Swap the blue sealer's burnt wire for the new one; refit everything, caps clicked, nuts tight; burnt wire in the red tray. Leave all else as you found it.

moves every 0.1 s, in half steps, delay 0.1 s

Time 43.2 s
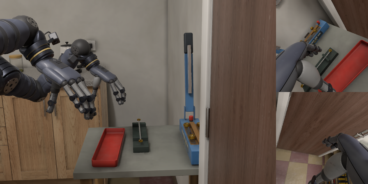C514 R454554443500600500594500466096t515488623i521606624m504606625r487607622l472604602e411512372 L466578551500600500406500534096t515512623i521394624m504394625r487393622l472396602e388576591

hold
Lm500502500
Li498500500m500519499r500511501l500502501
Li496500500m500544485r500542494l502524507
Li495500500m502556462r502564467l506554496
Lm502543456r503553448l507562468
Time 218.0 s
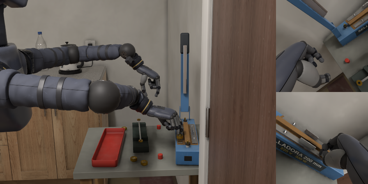C514 R528608536531595496594469489000t526575600i514576626m507543574r490540566l479539558e473551463 L512588612500600500401500511018t515477625i515430626m506457574r490459566l478461559e417546654

R477498483
R486500474
R495500467
R506500468
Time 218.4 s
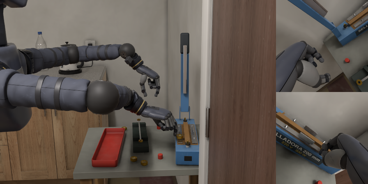C514 R523608533531595496594469490000t526574601i514572625m507543573r490540566l479539558e472551460 L512588612500600500401500511018t515477625i515430626m506457574r490459566l478461559e417546654

R517500473
R525500479
R531502490
R531500505
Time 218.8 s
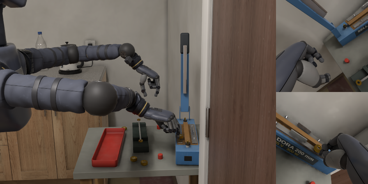C514 R526608528531595496594469489000t526574601i514570625m507543573r490540566l479539558e471550455 L511588612500600500401500511018t515477625i515430626m506457574r490459566l478461559e417546654

R523500517
R512500526
R501498531
R494498532
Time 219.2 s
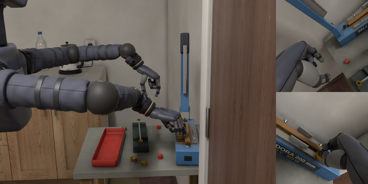C514 R531608531531595496594469489000t526575600i514574626m507543573r490540566l479539558e472550458 L512588612500600500401500511018t515477625i515430626m506457574r490459566l478461559e417546654

R484498526
R476498518
R471498506
R470500493
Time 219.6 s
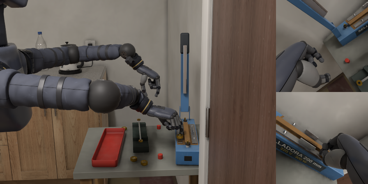C514 R528608536531595496594469489000t526576599i514575626m507543573r490540566l479539558e473551463 L512588612500600500401500511018t515477625i515430626m506457574r490459566l478461559e417546654

R477500483
R486500474
R495500467
R506500468
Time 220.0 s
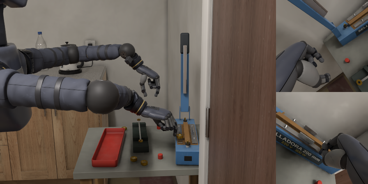C514 R523608533531595496594469490000t527575600i514572625m507543573r490540566l479539558e472550460 L512588612500600500401500511018t515477625i515430626m506457574r490459566l478461559e417546654

R516500474
R524500480
R530500492
R531500505
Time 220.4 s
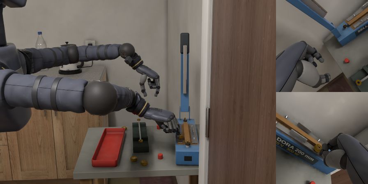C514 R526608528531595496594469489000t526575600i514570625m507543573r490540566l479539558e472550455 L511588612500600500401500511018t515477625i515430626m506457574r490459566l478461559e417546654

R523500517
R514500526
R503500532
R493498530
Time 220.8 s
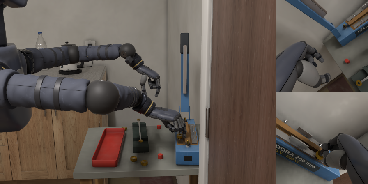C514 R531608531531595496594469489000t526576599i514574626m507543573r490540566l479539558e472550459 L512588612500600500401500511018t515477625i515430626m506457574r490459566l478461559e417546654

R484498526
R476500520
R471500506
R471498496
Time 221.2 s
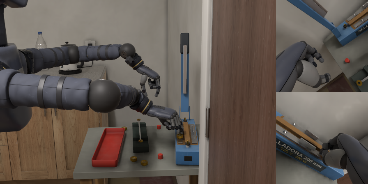C514 R528608536531595496594469489000t527576599i514574626m507543573r490540566l479539558e473550463 L512588612500600500401500511018t515477625i515430626m506457574r490459566l478461559e417546654

R484498492
R494500493
hold
hold
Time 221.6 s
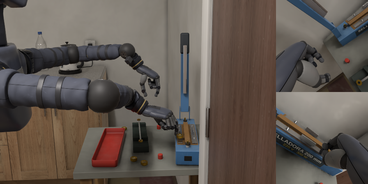C514 R524608535531595496594469490000t527576599i514573626m507543573r490540566l479539558e473550462 L512588612500600500401500511018t515477625i515430626m506457574r490459566l478461559e417546654

R496500485
R492500474
R498502471
R506502472
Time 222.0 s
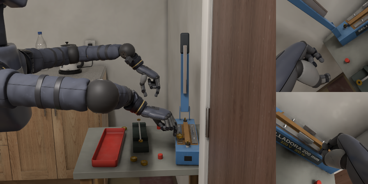C514 R523608532531595496594469490000t527576599i514571625m507543573r490540566l479539558e472550459 L512588612500600500401500511018t515477625i515430626m506457574r490459566l478461559e417546654

R516500474
R523500480
R518500489
hold
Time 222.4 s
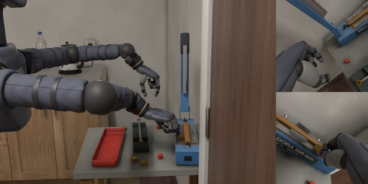C514 R525608528531595496594469489000t527575599i514570625m507543573r490540566l479539558e472550455 L512588612500600500401500511018t515477625i515430626m506457574r490459566l478461559e417546654

hold
hold
R511500505
R522500510
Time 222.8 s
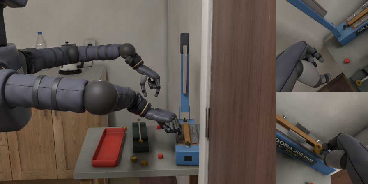C514 R527608527531595496594469489000t526576599i514572626m507543573r490540566l479539558e472550455 L512588612500600500401500511018t515477625i515430626m506457574r490459566l478461559e417546654

R522500519
R513500528
R503500532
R492500532
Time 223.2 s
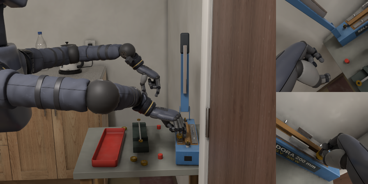C514 R531608531531595496594469489000t526576599i514574626m507543573r490540566l479539558e472550459 L512588612500600500401500511018t515477625i515430626m506457574r490459566l478461559e417546654

R480500524
R473500516
R471500502
R471498491
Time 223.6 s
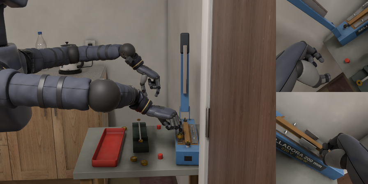C514 R527608536531595496594469490000t527576599i514573626m507543573r490540566l479539558e473550463 L512588612500600500401500511018t515477625i515430626m506457574r490459566l478461559e417546654

R481496493
R488492501
R494482504
R501472498
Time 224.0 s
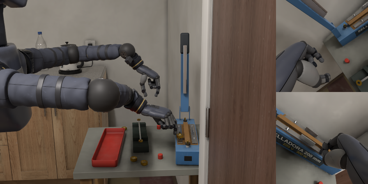C514 R523606536531595496594469489000t527576599i514573626m507543573r490540566l479539558e473550462 L512588612500600500401500511018t515477625i515430626m506457574r490459566l478461559e417546654

R512472464e495490463
R521478435
R516488450
R506496483
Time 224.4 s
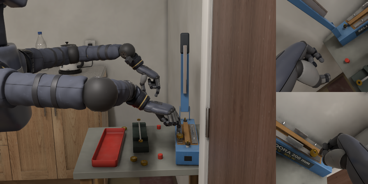C514 R526601529531595496594469489000t527576599i514573626m507543573r490540566l479539558e472547455 L512588612500600500401500511018t515477625i515430626m506457574r490459566l478461559e417546654

hold
hold
hold
R506500501505522504500t496485513m500501501l500500501
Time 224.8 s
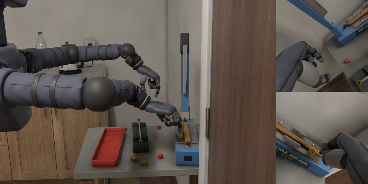C514 R526601527531595496594469489000t527576599i514573626m507543573r490540566l479539558e471547453 L512588612500600500401500511018t515477625i515430626m506457574r490459566l478461559e417546654

R515498507508548510500t488453525
R519498516509566513500t492454524
R522498519510576516500t491462515
R520498518510578516500t496483504e499502616
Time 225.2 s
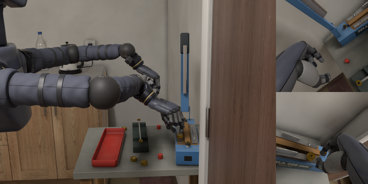C514 R529601528523597493588476459000t519542621i515569625m507543574r490540566l479539559e473548465 L512588612500600500401500511018t515477625i515430626m506457574r490459566l478461559e417546654

R518496513510576516500e491492615 Le500504500
R518496508509566513500
R516496508508554510500
R511498505504536506500
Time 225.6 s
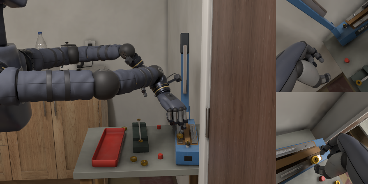C514 R533600531505600493550492414015t515526625i515569625m507543574r490540566l479539559e471548489 L512588612500600500401500511018t515477625i515430626m506457574r490459566l478461559e417547654

hold
R500508496
R501520494501500498500
R502526496
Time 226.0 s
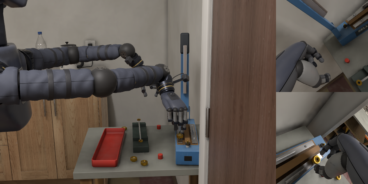C514 R534601532502600494540493409015t515525625i515569625m507543574r490540566l479539559e469549498 L512588612500600500401500511018t515477625i515430626m506457574r490459566l478461559e417547654

R502524501
R501514503
R500508500
hold
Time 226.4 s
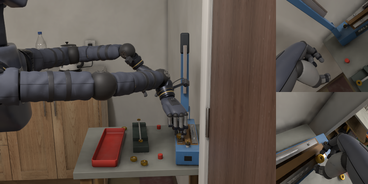C514 R534606532503600494540494409016t515525625i515569625m507543574r490540566l479539559e468551498 L512588612500600500401500511018t515477625i515430626m506457574r490459566l478461559e417547654

hold
hold
R501500498t500503500i500498500
R502498496t500507500i500495500
Ri500499500
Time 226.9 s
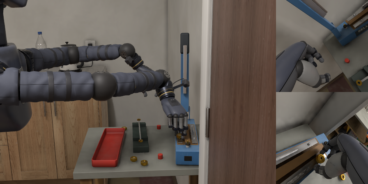C514 R534606532503600494540494409015t515526625i515569625m507543574r490540566l479539559e468552498 L512588612500600500401500511018t515477625i515430626m506457574r490459566l478461559e417547654

Rt500506500i500501500
Rt500501500i500499500
Rt501506498i501492498m500500499
R499496497t501510496i501488497m500500497r500500497l500500497
R499492497500496500500l501500497
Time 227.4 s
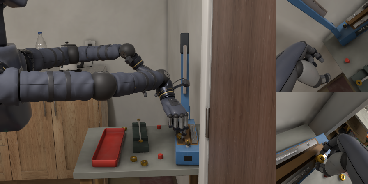C514 R534606531503600494540494409008t515532625i515567626m507544574r490540566l479539559e468551498 L512588612500600500401500511018t515477625i515430626m506457574r490459566l478461559e417547654

R501492498500470500500t500510497i501489498m500500497r500500497
R500492500500442500500t500512496i502488497m500500497r500500497l501501497
R499494497500426500500t501514496i502486496m500500497
R499494497500414500500m500500497r500500497
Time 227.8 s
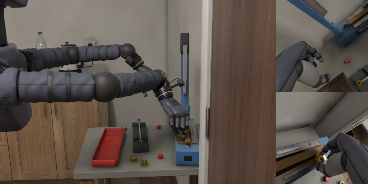C514 R534606531503600495560494420007t515532624i515565626m507544570r490540562l479539556e471550488 L512588612500600500401500511018t515477625i515430626m506457574r490459566l478461559e417547654

R499494497502404501500m500500497r500500497l500500498
R501496498502400501500i502488496m500500497l500500498e498496389
R501494498502400501500
R501494498502400501500t501514496m500500497r500501498l500501498
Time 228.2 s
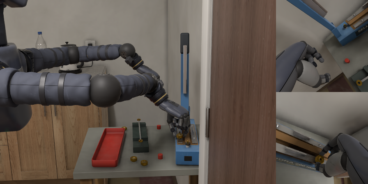C514 R534606531505600497595494469007t515532624i515564625m507544567r490540559l479540554e473548464 L512588612500600500401500511018t515477625i515430626m506457574r490459566l478461559e417546654

R500496500503402499500t500515495
R502496501503414499500e490482451
R502496501502426501500m500501498r499501499l500501499e495466473
R502494501503442499500t501514496e498466490 Le500500500
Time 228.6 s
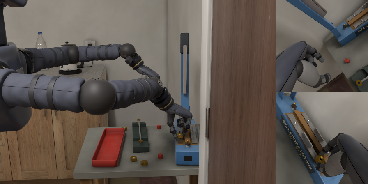C514 R534606531505600502588495547007t515532624i515564625m507544564r490541557l479541551e470546449 L512588612500600500401500511018t515477625i515430626m506457574r490459566l478461559e417547654

R504494502503470499500
R504492502r500502499e499484502
hold
hold
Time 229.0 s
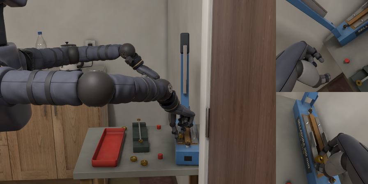C514 R534606531504600504572495569008t516531624i515564625m507545562r490542556l478542551e470541448 L512588612500600500401500511018t515477625i515430626m506457574r490459566l478461559e417547654

hold
R502500501
R502504501
R501504503500500500500
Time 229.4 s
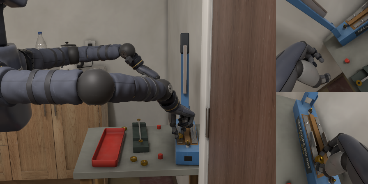C514 R534606531504600504572494569008t516531624i515564625m507545562r490543556l478542551e470541448 L512588612500600500401500511018t515477625i515430626m506457574r490459566l478461559e417547654

hold
R502502501
hold
Rt500511497i502492498
Rt500504499i501497499
Rt500499500i500501500
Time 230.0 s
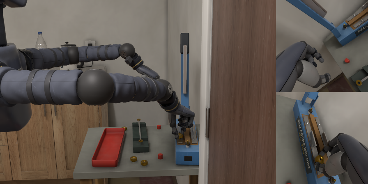C514 R534606531504600504572494569008t516531624i515564625m507545562r490543556l478542551e470541448 L512588612500600500401500511018t515477625i515430626m506457574r490459566l478461559e417547654

Rt500498500i499502500
Rt500497500i499503500
Ri500503500
Ri500501500
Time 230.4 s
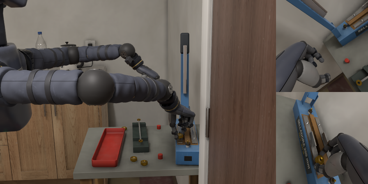C514 R534606531504600504572494569012t515528625i515566625m507545562r490543556l478542551e470541448 L512588612500600500401500511018t515477625i515430626m506457574r490459566l478461559e417547654

Ri500499500
R500500500500504500500
R497500501500528500500t500499500m500500501e500510500 Le500498500
R497498501500552500500
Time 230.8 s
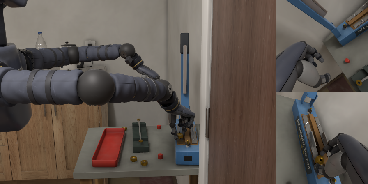C514 R534606531504600504575495566013t515527625i515566625m507545562r490543556l478542551e470541448 L512588612500600500401500511018t515477625i515430626m506457574r490459566l478461559e417547654

R500496500500566500500t500498500i500501500m500499505r500498504l500499504
R502496501498580499500m500498507r500499503l500499503
R500500504498590499500i500502501m499499507r500498507l501498506
R500500504499594497500m499500503r500499504l500499503
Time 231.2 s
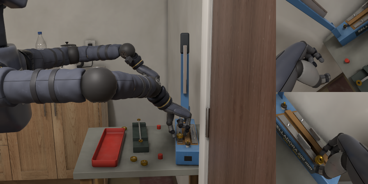C514 R534606531505600501596495526015t515525625i515567625m507544567r490542559l478541553e471541453 L512588612500600500401500511018t515477625i515430626m506457574r490459566l478461559e417547654

R499500502500596500500i500501500m499500502r500500504
R500500500500596500500m500500502r500500502l500500502
R499502502498594499500r500500502
R499502502497592501500m500500502r500500502
